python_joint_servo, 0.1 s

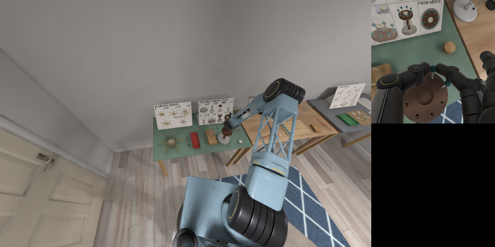R joints 17 69 18 101 31 -34 41, 839 -85 1007, 60 -19 -78, -8 -98 18, 8, tips 0 -17 175, 30 95 176, 0 14 178, -30 97 176. Torso joints 863. Base. Camera 13 218 2012, 60 11 -79, 18 -98 0
arm.servo_j([0.304, 1.204, 0.306, 1.765, 0.538, -0.593, 0.724])
arm.gripper.move(0.008)
arm.move_thumb(0.000, -0.017, 0.175)
arm.move_index(0.030, 0.095, 0.176)
arm.move_middle(0.000, 0.014, 0.178)
arm.move_ring(-0.030, 0.097, 0.176)
torso.move(0.863)
base.move(0.000, 0.000, 0.000)

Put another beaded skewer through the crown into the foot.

arm.servo_j([0.307, 1.215, 0.307, 1.762, 0.530, -0.599, 0.728])
arm.gripper.move(0.000)
arm.move_thumb(0.000, -0.006, 0.170)
arm.move_index(0.030, 0.094, 0.177)
arm.move_middle(0.000, -0.006, 0.169)
